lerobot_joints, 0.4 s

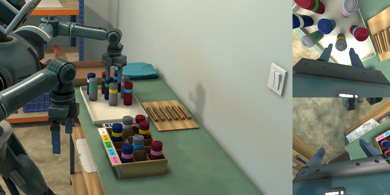R joints 113 74 -90 126 -71 104 -126, 329 -297 281, 0 0 -100, 0 100 0, 110. L joints 87 100 -91 100 90 -86 -113, 317 560 141, 1 0 -100, 92 -39 1, 54. Torso joints 372. Base. Camera 669 -1400 921, -9 91 -40, 99 12 6
{"right_j1.pos": 113.5, "right_j2.pos": 74.1, "right_j3.pos": -89.9, "right_j4.pos": 126.1, "right_j5.pos": -71.0, "right_j6.pos": 104.2, "right_j7.pos": -125.6, "right_grip.pos": 100, "left_j1.pos": 87.4, "left_j2.pos": 99.9, "left_j3.pos": -91.2, "left_j4.pos": 99.5, "left_j5.pos": 89.8, "left_j6.pos": -85.9, "left_j7.pos": -113.4, "left_grip.pos": 49, "t1.pos": 372.1, "forward.pos": 0.0, "left.pos": 0.0, "turn_left.pos": 0.0}

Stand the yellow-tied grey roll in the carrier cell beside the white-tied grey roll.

{"right_j1.pos": 113.4, "right_j2.pos": 74.1, "right_j3.pos": -89.9, "right_j4.pos": 126.1, "right_j5.pos": -71.0, "right_j6.pos": 104.2, "right_j7.pos": -125.6, "right_grip.pos": 100, "left_j1.pos": 86.1, "left_j2.pos": 99.5, "left_j3.pos": -92.6, "left_j4.pos": 99.1, "left_j5.pos": 89.6, "left_j6.pos": -83.2, "left_j7.pos": -113.4, "left_grip.pos": 49, "t1.pos": 372.1, "forward.pos": 0.0, "left.pos": 0.1, "turn_left.pos": 0.0}
